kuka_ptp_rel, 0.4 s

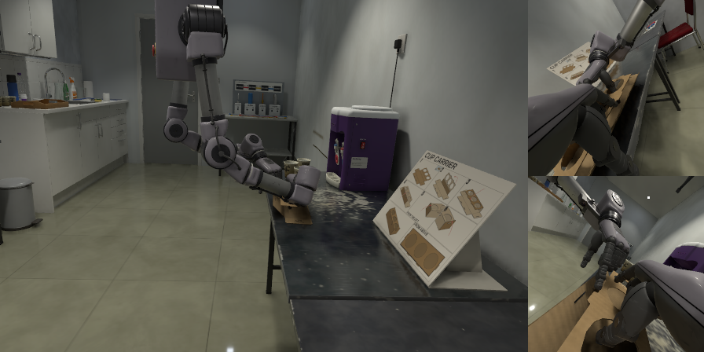R joints 2 4 66 -107 75 76, 392 -55 788, 4 46 -89, 18 87 46, 60, tips 16 -1 124, 26 104 125, 5 44 74, -11 40 66, -27 38 59. L joints -15 -5 93 -134 62 97, 336 11 790, 10 -21 -97, -43 87 -23, 71, tips 15 12 123, 26 -103 125, 5 -44 74, -11 -40 66, -27 -37 60. Torso joints 521. Base. Camera -81 -1243 1192, 29 93 -25, 96 -28 5

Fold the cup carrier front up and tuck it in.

R: GRIP(65.3)
L: PTP_REL {A1 -1.55, A2 0.36, A3 1.11, A4 0.57, A5 -0.22, A6 -0.44}
L: GRIP(71.6)
